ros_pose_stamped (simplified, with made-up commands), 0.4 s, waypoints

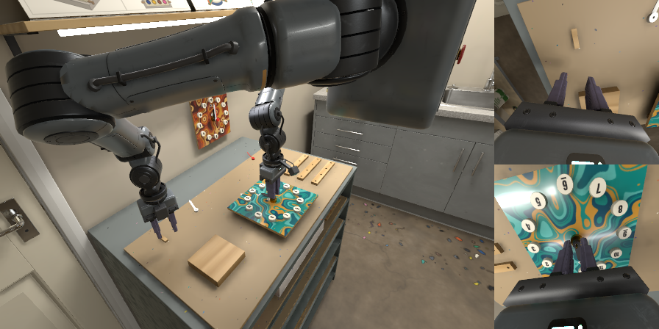R 291 -3 84, 0 0 -100, 0 100 0, 18. L 451 338 103, 0 0 -100, -36 -93 0, 36. Base. Camera -86 584 633, 55 -66 -52, -79 -61 -7
right_pose: {position: {x: 0.2913, y: -0.0028, z: 0.0843}, orientation: {x: 0.000, y: 1.000, z: -0.001, w: 0.001}}
right_gripper: {position: 0.0177}
left_pose: {position: {x: 0.4509, y: 0.3380, z: 0.1033}, orientation: {x: 0.983, y: -0.182, z: 0.000, w: 0.001}}
left_gripper: {position: 0.0363}
base: {forward: 0.0000, left: 0.0000, turn_left: 0.000}

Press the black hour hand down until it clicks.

right_pose: {position: {x: 0.2912, y: -0.0028, z: 0.0783}, orientation: {x: 0.000, y: 1.000, z: -0.001, w: 0.001}}
right_gripper: {position: 0.0098}
base: {forward: 0.0000, left: 0.0001, turn_left: 0.000}
